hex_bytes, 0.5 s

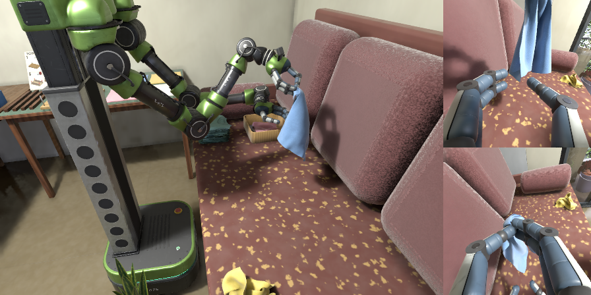R 228 344 873, 35 50 -79, -94 15 -32, 0, tips 0 -10 143, 12 -1 145, -12 2 146. L 219 511 970, 51 7 -86, -86 0 -51, 32, tips 0 25 145, 12 -24 147, -12 -24 147. Base. Camera 1454, -3 55 84, 100 5 0

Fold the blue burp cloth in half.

8008017FF800800800FFF8008008008008008008008008008238929E87CA7F780BC02800800800800800800800800800800800800
